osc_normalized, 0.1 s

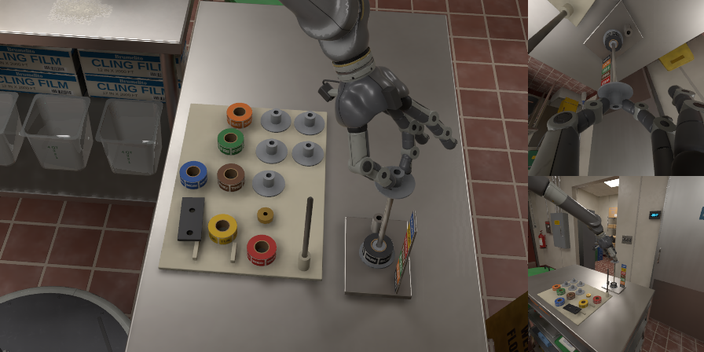R 724 -315 257, 22 -50 -84, 95 32 6, 18, tips 0 -22 175, 30 95 176, 0 19 178, -30 95 176. Base. Camera 233 -884 1137, 26 57 -78, 91 -41 1

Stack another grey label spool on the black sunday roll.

[-0.001, 0.004, -0.114, 0.000, 0.000, 0.000, 0.96, 0.000, 0.000, 0.000, 0.000, 0.000, 0.000, 0.000, 0.000, 0.000, 0.000, 0.000, 0.000, 0.000, 0.000, 0.000]
